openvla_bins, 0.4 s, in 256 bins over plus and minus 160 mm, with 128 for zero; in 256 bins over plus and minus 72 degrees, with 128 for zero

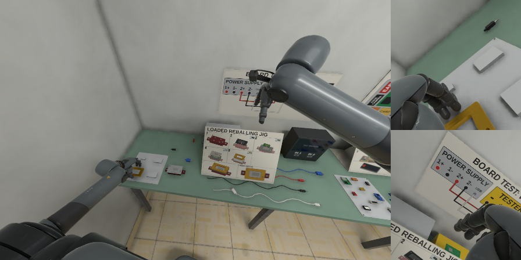R 241 -71 488, 0 75 66, 29 -63 72, 96, tips 17 -13 122, 29 106 123, 6 107 125, -18 107 121. L -366 247 803, 0 73 69, -15 68 -72, 63, tips 17 -7 124, 27 -87 125, 6 -87 125, -13 -41 67. Base. Camera 742, 0 -75 -66

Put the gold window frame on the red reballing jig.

128 128 128 128 128 128 255 128 128 128 128 128 128 128 128 128 128 128 128 128 131 131 128 128 128 168 128 128 128 128 128 128 128 128 128 128 128 128 128 128 128
